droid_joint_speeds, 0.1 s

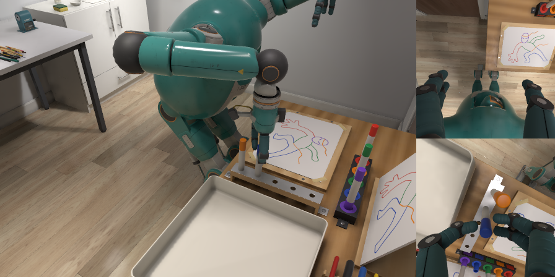R joints 110 119 -79 116 107 -87 -95, 387 -454 913, -1 0 -100, -47 88 0, 23, tips 0 -21 130, 12 19 131, -12 20 131. L joints 141 46 -54 97 -58 115 5, 371 23 1128, 0 0 -100, 0 -100 0, 126, tips 0 75 145, 12 -74 147, -12 -74 147. Torso joints 361. Base. Camera 594 -1041 1424, -42 68 -60, 86 51 -1

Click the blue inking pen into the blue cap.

[-0.25, -0.03, -0.20, 0.10, -0.17, 0.44, 0.02, 0.82, 0.000, 0.000, 0.000, 0.000, 0.000, 0.000, 0.000, 0.000, 0.000, 0.00, 0.00, 0.00, 0.00, 0.00, 0.00, 0.00, 0.00, 0.000, 0.000, 0.000, 0.000, 0.000, 0.000, 0.000, 0.000, 0.000, 0.000, 0.000, 0.000, 0.00]
